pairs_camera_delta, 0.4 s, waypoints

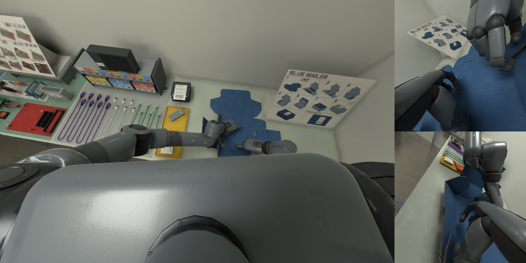R 274 113 748, 2 40 92, -83 -51 23, 28, tips 17 16 107, 27 77 109, 6 44 75, -13 40 67. L 202 3 817, 13 30 95, -86 51 -4, 28, tips 18 -16 109, 27 -77 109, 6 -44 75, -13 -40 66. Base. Head -3 69. Camera 1569, 0 -36 -93

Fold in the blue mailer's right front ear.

R: position x=+27 y=-29 z=-20 rotation rx=+1.8 ry=-1.2 rz=+4.0 grip=+1 thumb thumb_x=+1 thumb_y=+0 thumb_z=+0 index index_x=+0 index_y=+0 index_z=-1 middle middle_x=+0 middle_y=+0 middle_z=+0 ring ring_x=+0 ring_y=+0 ring_z=+0 | L: position x=-1 y=+5 z=+11 rotation rx=+1.0 ry=+1.0 rz=-1.0 grip=+8 thumb thumb_x=+3 thumb_y=+9 thumb_z=+0 index index_x=+1 index_y=+0 index_z=+0 middle middle_x=+0 middle_y=+0 middle_z=+0 ring ring_x=+0 ring_y=+0 ring_z=+0 | base forward=+0 left=+0 turn_left=+0.0
